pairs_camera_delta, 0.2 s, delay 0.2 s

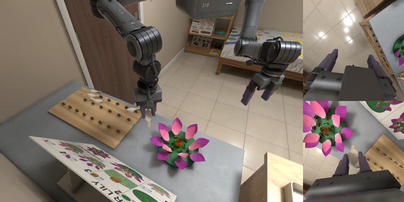R -13 49 606, 0 73 68, -96 19 -19, 31. L 443 -8 637, 2 74 67, -97 19 -18, 94. Base. Camera 1421, -2 -74 -67

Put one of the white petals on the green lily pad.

R: position x=+88 y=+36 z=-2 rotation rx=+0.8 ry=-20.3 rz=-18.5 grip=-2 | L: position x=+0 y=+0 z=+0 rotation rx=+0.0 ry=+0.0 rz=+0.0 | base forward=+0 left=+0 turn_left=+0.0
